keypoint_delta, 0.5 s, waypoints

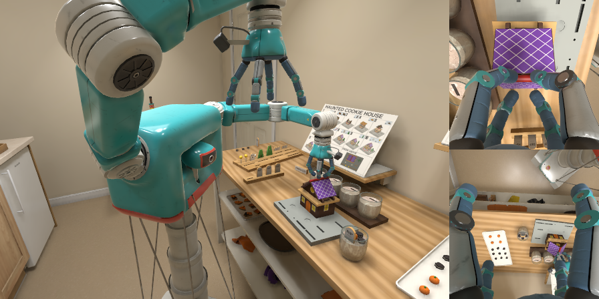R 75 67 473, 0 100 0, 35 0 94, 126, tips 0 -73 123, 72 0 123, 0 72 123, -72 0 123. L 357 419 840, 1 100 -1, -47 -1 -88, 25, tips 0 19 123, 19 0 123, 0 -19 123, -19 0 123. Base. Camera 598, -2 33 94, 100 5 0

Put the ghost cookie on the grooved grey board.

R500500500499499500499499500 L473473574498500496502500505t500500500i500500500m500500500r500500500 B500500500
